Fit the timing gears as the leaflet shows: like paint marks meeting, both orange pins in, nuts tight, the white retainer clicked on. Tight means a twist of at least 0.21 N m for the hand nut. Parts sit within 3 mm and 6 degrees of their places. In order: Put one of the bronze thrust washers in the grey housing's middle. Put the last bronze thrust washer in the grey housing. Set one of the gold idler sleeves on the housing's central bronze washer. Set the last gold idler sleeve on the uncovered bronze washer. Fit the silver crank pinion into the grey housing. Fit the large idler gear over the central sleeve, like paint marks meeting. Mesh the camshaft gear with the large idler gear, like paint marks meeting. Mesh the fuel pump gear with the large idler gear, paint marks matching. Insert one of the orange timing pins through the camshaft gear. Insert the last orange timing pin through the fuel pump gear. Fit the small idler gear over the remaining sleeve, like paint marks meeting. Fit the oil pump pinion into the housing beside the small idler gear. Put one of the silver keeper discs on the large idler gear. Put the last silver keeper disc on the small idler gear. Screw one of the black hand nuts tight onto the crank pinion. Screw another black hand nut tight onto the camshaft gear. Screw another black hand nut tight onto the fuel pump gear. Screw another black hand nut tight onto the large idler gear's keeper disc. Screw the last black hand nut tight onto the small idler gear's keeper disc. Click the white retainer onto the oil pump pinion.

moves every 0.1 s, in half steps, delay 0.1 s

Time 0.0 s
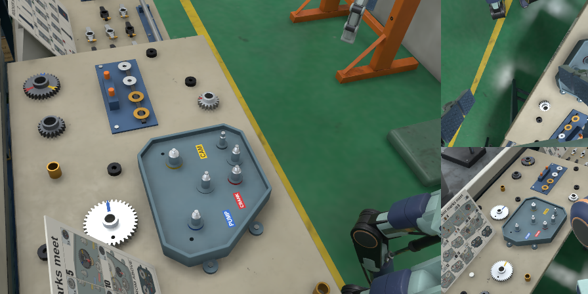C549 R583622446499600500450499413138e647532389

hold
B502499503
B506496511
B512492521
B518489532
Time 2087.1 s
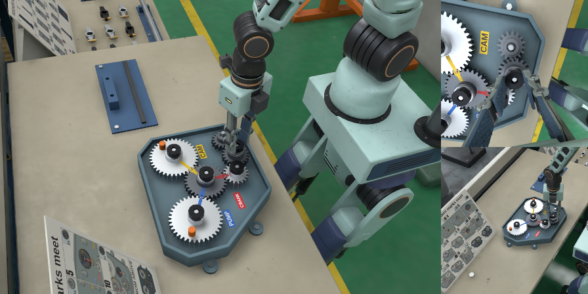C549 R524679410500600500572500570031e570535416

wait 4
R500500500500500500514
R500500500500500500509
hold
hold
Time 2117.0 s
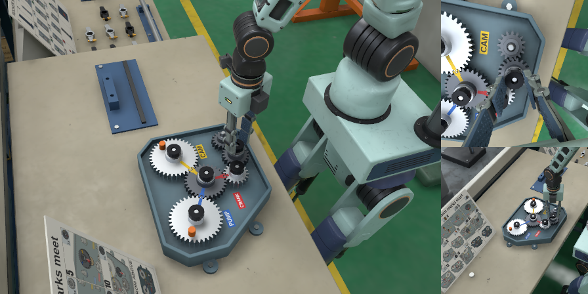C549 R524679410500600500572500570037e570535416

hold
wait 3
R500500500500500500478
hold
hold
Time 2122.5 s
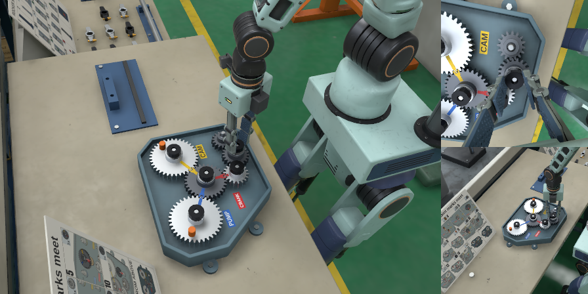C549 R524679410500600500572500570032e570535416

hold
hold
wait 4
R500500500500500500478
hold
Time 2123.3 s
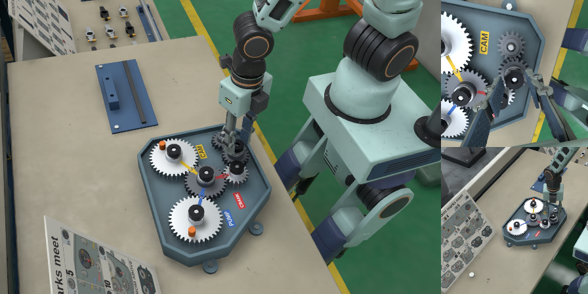C549 R524679410500600500572500570040e570535416

hold
hold
hold
hold
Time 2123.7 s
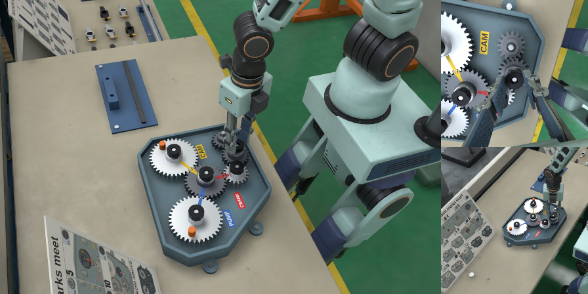C549 R524679410500600500572500570032e570535416

hold
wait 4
R500500500500500500515
R500500500500500500509
hold
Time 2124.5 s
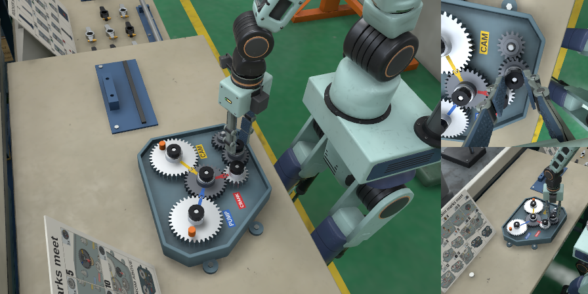C549 R524679410500600500572500570036e570535416

hold
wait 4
R500500500500500500478
hold
hold
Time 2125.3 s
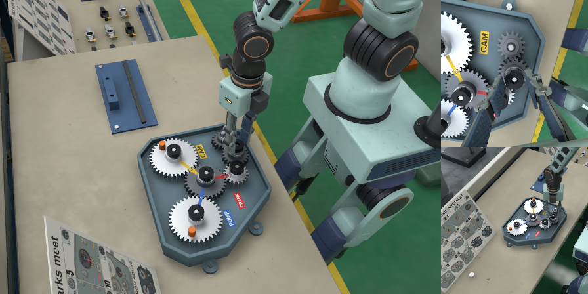C549 R524679410500600500572500570033e570535416

hold
hold
hold
hold
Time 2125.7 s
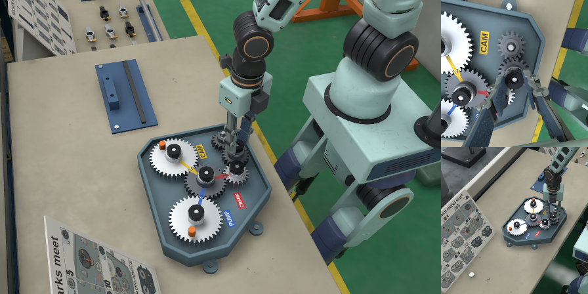C549 R524679410500600500572500570031e570535416

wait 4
R500500500500500500515
R500500500500500500509
hold
hold
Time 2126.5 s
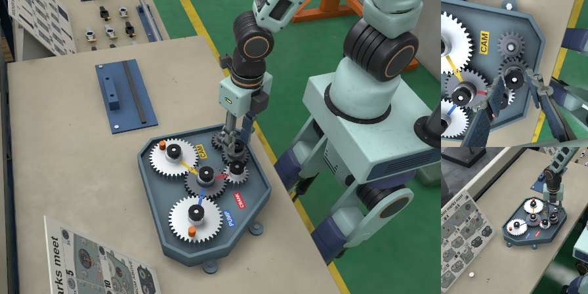C549 R524679410500600500572500570040e570535416

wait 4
R500500500500500500478
hold
hold
hold
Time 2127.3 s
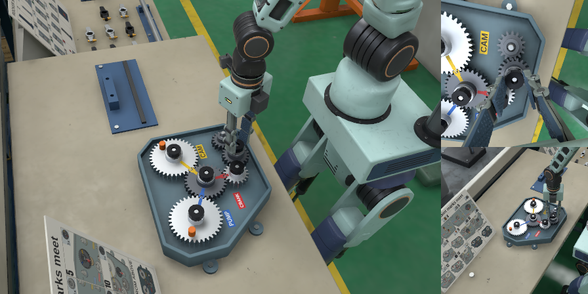C549 R524679410500600500572500570032e570535417

hold
hold
hold
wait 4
R500500500500500500515
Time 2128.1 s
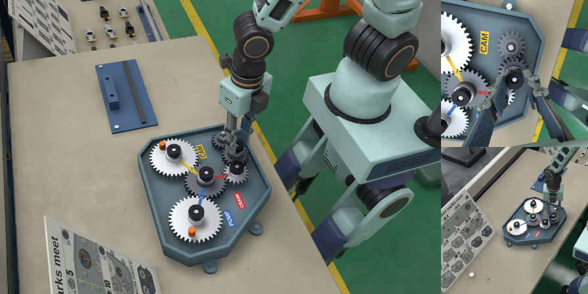C549 R524679410500600500572500570031e570535416

R500500500500500500509
hold
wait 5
R500500500500500500478
hold
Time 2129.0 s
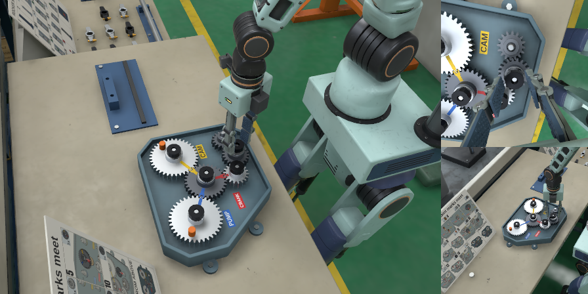C549 R524679410500600500572500570041e570535416

hold
hold
hold
hold
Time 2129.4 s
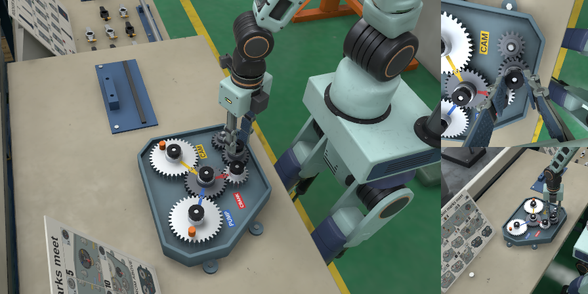C549 R524679410500600500572500570032e570535416

hold
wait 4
R500500500500500500514
R500500500500500500509
hold
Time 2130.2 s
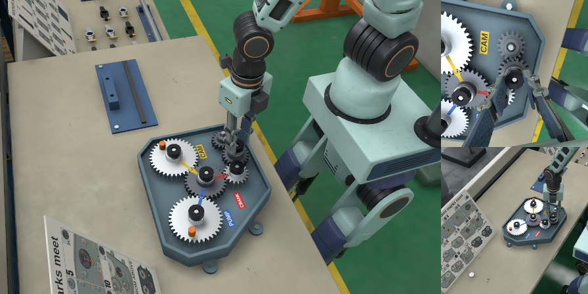C549 R524679410500600500572500570032e570535416

hold
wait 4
R500500500500500500478
hold
hold
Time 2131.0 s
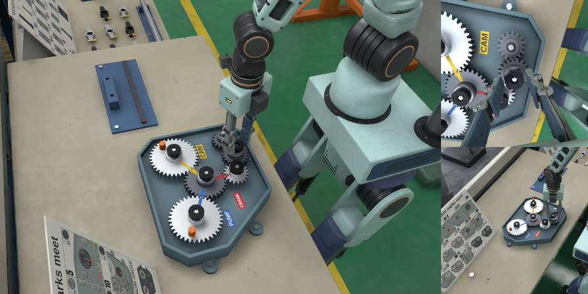C549 R524679410500600500572500570040e570535416

hold
hold
hold
hold
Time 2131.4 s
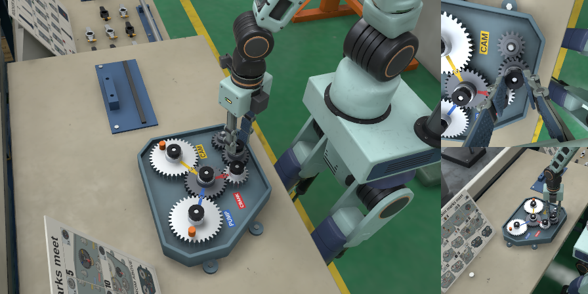C549 R524679410500600500572500570031e570535416

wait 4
R500500500500500500514
R500500500500500500509
hold
hold
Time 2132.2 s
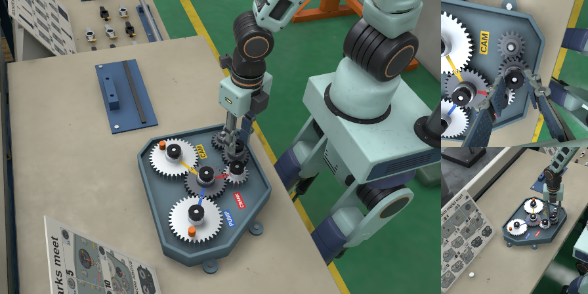C549 R524679410500600500572500570040e570535416

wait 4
R500500500500500500478
hold
hold
hold
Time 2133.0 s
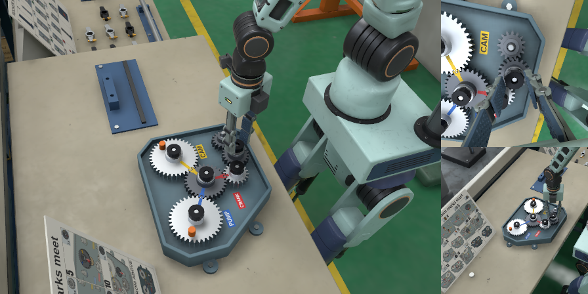C549 R524679410500600500572500570033e570535416

hold
hold
hold
hold
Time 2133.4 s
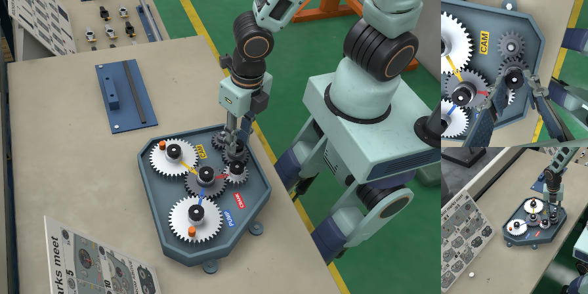C549 R524679410500600500572500570031e570535416

hold
hold
hold
R500500500500500500514
R500500500500500500509
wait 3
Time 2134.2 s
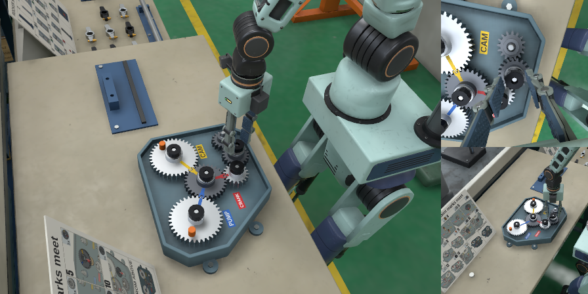C549 R524679410500600500572500570040e570535416

hold
hold
hold
R500500500500500500478
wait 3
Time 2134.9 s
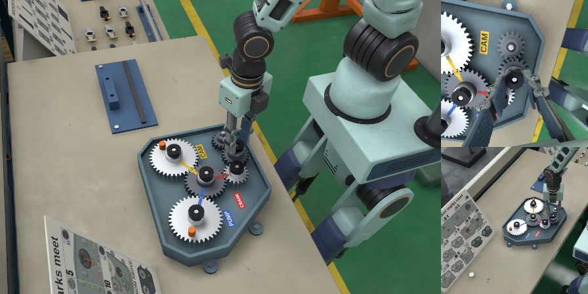C549 R524679410500600500572500570032e570535416

hold
hold
hold
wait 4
R500500500500500500514
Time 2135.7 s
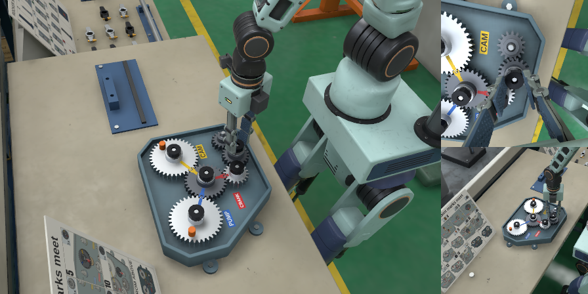C549 R524679410500600500572500570031e570535416

R500500500500500500509
hold
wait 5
R500500500500500500478
hold
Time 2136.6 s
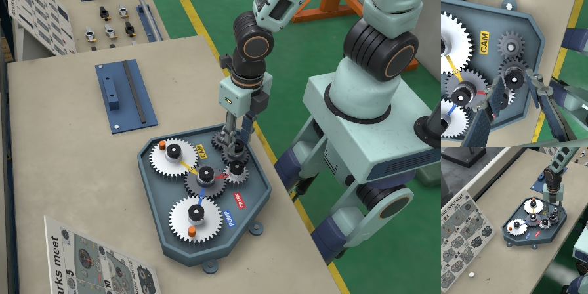C549 R524679410500600500572500570041e570535416

hold
hold
hold
hold
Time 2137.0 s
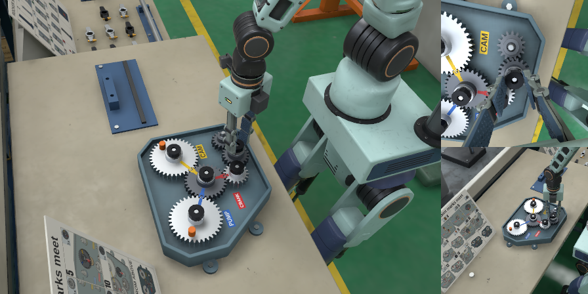C549 R524679410500600500572500570032e570535416

hold
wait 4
R500500500500500500515
R500500500500500500509
hold
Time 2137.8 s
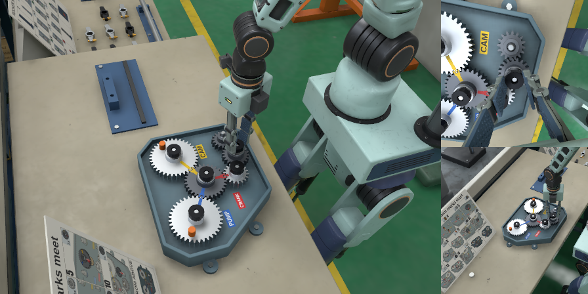C549 R524679410500600500572500570032e570535416

hold
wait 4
R500500500500500500478
hold
hold
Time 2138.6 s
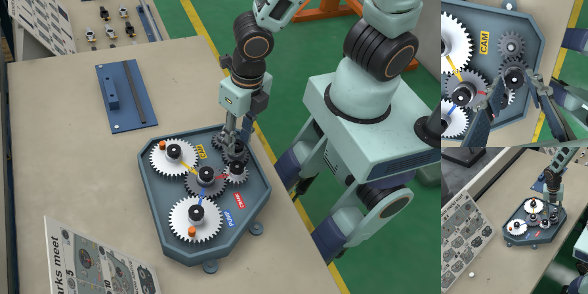C549 R524679410500600500572500570039e570535416

hold
hold
hold
hold
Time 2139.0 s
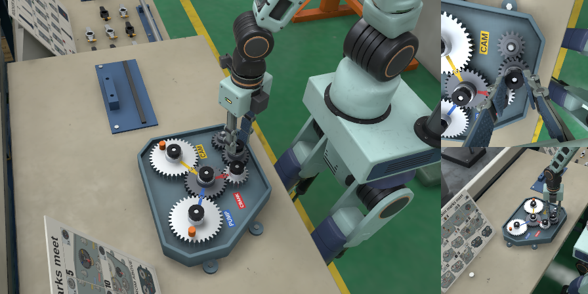C549 R524679410500600500572500570031e570535416

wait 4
R500500500500500500514
R500500500500500500509
hold
hold
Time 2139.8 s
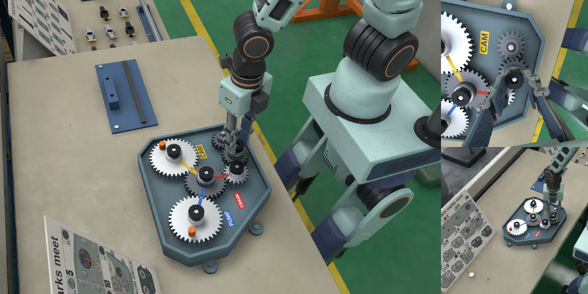C549 R524679410500600500572500570037e570535416

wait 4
R500500500500500500478
hold
hold
hold
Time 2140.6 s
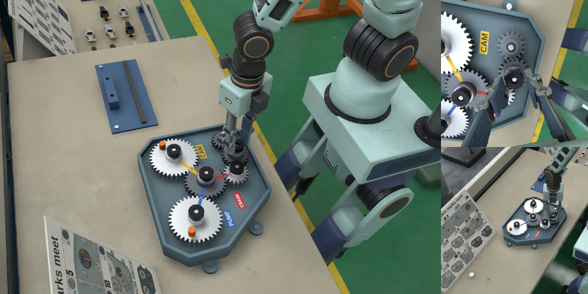C549 R524679410500600500572500570033e570535416

hold
hold
hold
hold
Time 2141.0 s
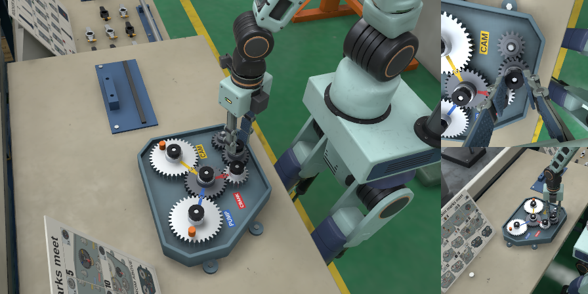C549 R524679410500600500572500570031e570535416

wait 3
R500500500500500500514
R500500500500500500509
hold
hold
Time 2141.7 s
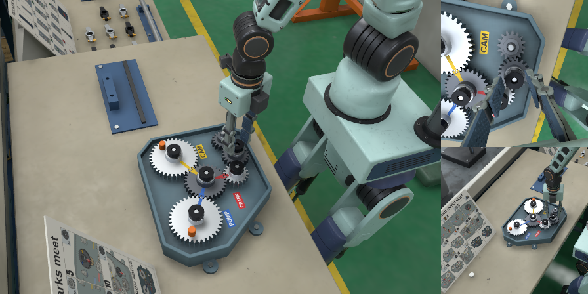C549 R524679410500600500572500570040e570535416

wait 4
R500500500500500500478
hold
hold
hold
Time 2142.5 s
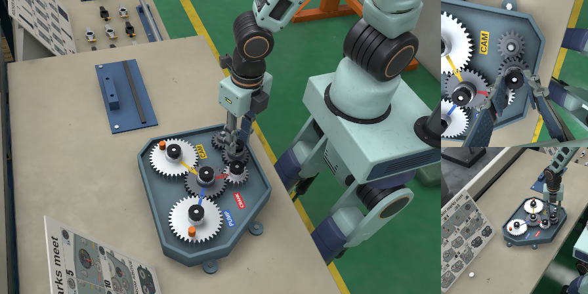C549 R524679410500600500572500570032e570535416

hold
hold
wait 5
R500500500500500500514
R500500500500500500509
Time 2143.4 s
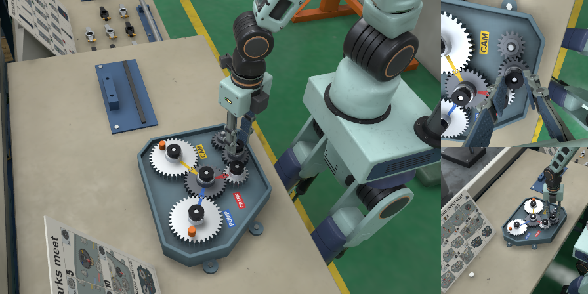C549 R524679410500600500572500570031e570535416

hold
hold
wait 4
R500500500500500500478
hold
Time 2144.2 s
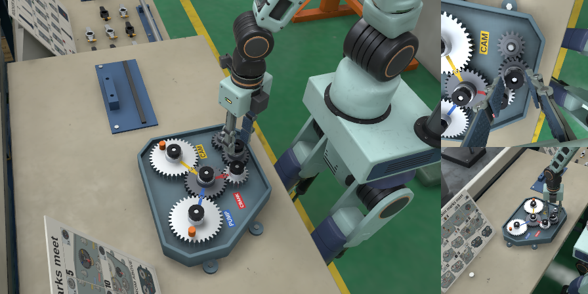C549 R524679410500600500572500570041e570535416

hold
hold
hold
hold
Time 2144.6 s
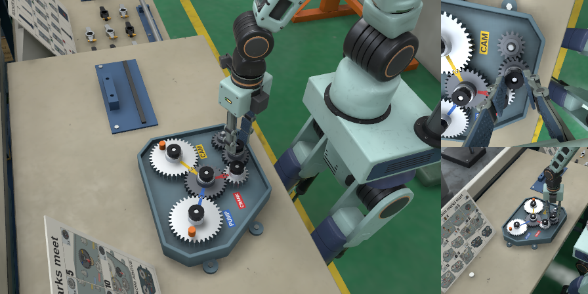C549 R524679410500600500572500570032e570535416

hold
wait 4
R500500500500500500515
R500500500500500500509
hold
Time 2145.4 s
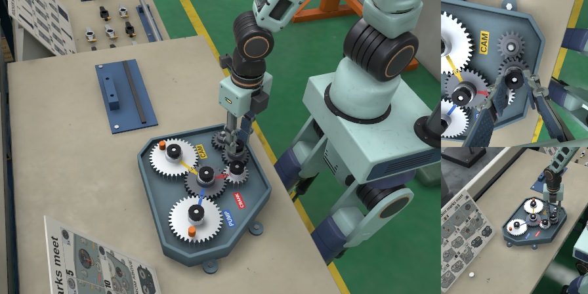C549 R524679410500600500572500570033e570535416

hold
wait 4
R500500500500500500478
hold
hold
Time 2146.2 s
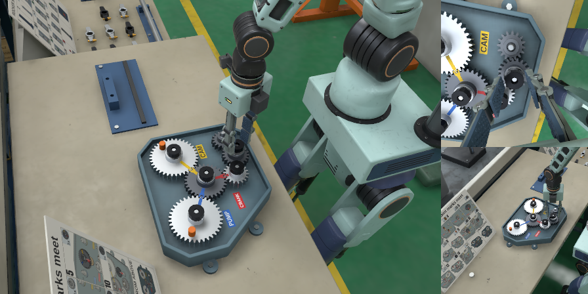C549 R524679410500600500572500570038e570535416

hold
hold
hold
hold
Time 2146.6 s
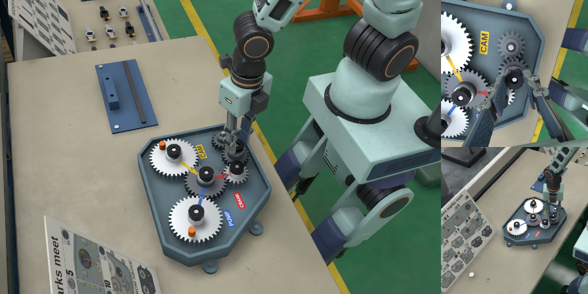C549 R524679410500600500572500570031e570535416

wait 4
R500500500500500500514
R500500500500500500509
hold
hold
